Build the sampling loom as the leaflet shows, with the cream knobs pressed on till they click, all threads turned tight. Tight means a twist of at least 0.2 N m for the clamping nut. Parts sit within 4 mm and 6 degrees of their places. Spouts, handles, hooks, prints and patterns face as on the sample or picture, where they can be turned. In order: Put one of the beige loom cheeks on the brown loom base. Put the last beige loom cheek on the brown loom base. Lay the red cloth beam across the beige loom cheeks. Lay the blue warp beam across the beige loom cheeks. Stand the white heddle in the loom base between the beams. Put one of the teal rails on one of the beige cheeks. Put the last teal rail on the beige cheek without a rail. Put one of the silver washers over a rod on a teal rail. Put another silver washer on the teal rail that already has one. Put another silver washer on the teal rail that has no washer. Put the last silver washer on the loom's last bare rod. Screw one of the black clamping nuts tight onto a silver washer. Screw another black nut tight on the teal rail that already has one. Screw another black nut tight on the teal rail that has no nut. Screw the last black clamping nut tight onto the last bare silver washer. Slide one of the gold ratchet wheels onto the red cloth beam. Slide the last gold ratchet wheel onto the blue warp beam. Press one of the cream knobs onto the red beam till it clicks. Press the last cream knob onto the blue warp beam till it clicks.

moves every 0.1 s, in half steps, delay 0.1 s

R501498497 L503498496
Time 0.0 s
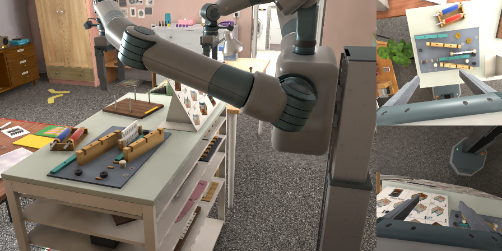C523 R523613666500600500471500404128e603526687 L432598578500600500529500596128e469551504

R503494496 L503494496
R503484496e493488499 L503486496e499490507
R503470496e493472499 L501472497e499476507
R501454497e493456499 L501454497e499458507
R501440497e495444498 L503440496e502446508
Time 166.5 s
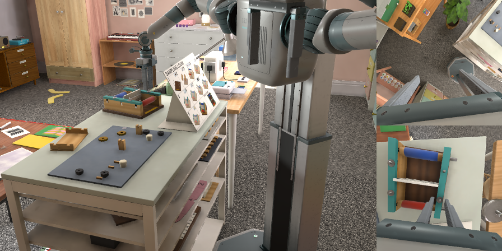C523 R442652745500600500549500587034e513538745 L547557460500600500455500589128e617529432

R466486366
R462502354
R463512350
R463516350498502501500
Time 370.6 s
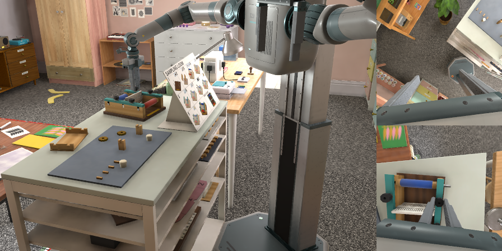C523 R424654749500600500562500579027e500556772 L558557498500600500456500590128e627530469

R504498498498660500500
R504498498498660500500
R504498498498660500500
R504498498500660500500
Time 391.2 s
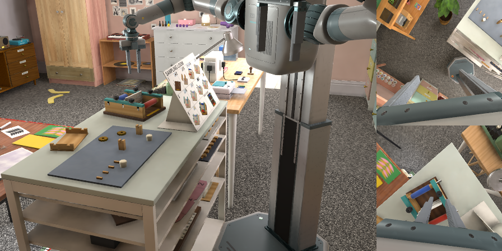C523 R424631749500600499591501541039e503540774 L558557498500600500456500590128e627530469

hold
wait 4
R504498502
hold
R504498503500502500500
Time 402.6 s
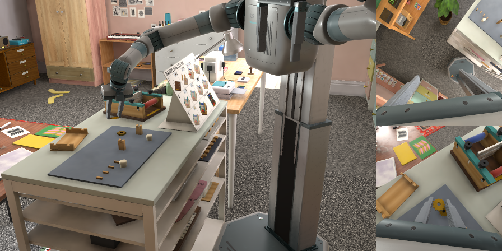C523 R413657654475591533590509544040e457580712 L558557498500600500456499590128e628530469

R565474621462534482500
R565472621462534482500
R565472621462532482500
R565470619462532482500
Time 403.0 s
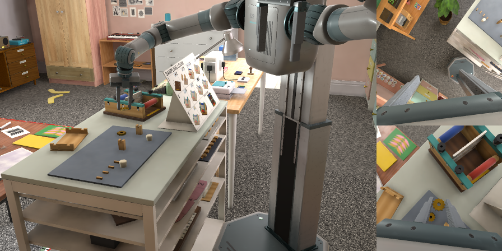C523 R422653672488598517596507526040e468575737 L558557498500600500456499590128e628530469

R564470617462532484500
R562468617462534484500
R562468617462534484500
R560466618462532484500
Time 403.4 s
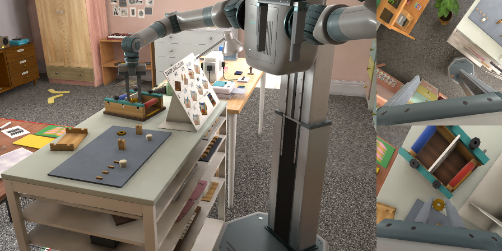C523 R432649690498600498600502508040e483565759 L558557498500600500456500590128e628530469

R560466618462532484500
R560466616462532484500
R558466616462534484500
R558466616462534484500e596420547
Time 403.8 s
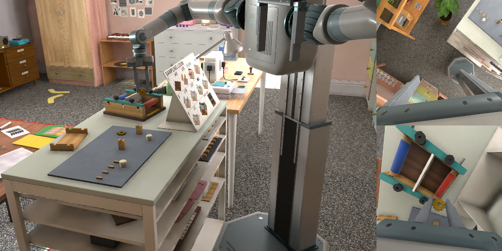C523 R441645708505597478599493492040e501551773 L558557498500600500456500590128e628529469

R556464616462534484500e591430537
R556464614462532484500e582448530
R553472610462532484500
R548480601462532484500
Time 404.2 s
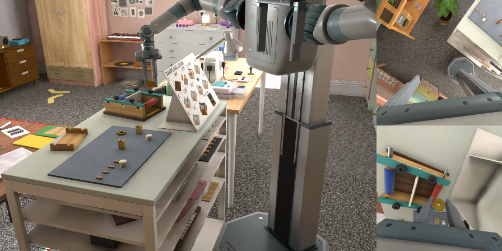C523 R449640726507590458596481477040e515539780 L558557498500600500456500590128e628530469

R543498590462532484500
R537516576462532484500
R529538559462532484500
R524556546464532486500
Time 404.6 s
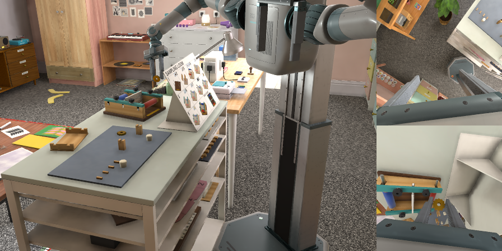C523 R456639740506579439589468467040e522537782 L558557498500600500456500590128e628529469

R513570529466530486500
R508576517470528487500
R503568508479520490500
R500554502487514495500
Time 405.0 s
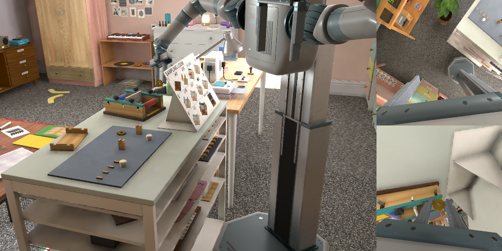C523 R459649746501566425580454461040e516544780 L558557498500600500456500590128e628529469

R500534500494508499500
R502520498
R504510500
hold
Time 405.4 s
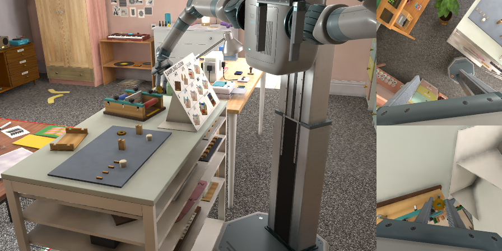C523 R459656746498561421576450459040e511549778 L558557498500600500456500590128e628529469

hold
hold
hold
hold
hold
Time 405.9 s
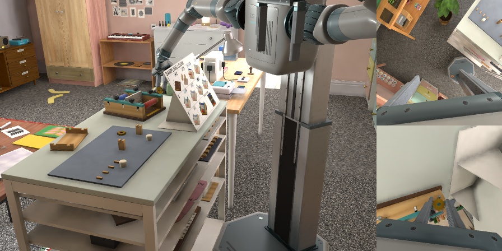C523 R459657746498561421576450459040e510550778 L558557498500600500456500590128e628529469

R504496498
R503496496498500500500
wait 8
R509510495
R515522490
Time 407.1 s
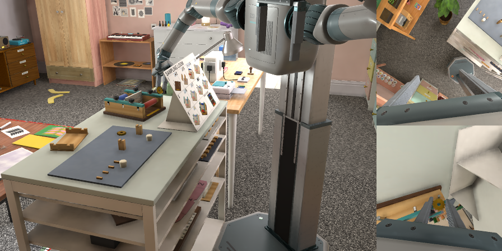C523 R459657746498560420576449459040e510550778 L558557498500600500456500590128e628529469

R520536485
R522542483502500500500
R518538484
R512528486
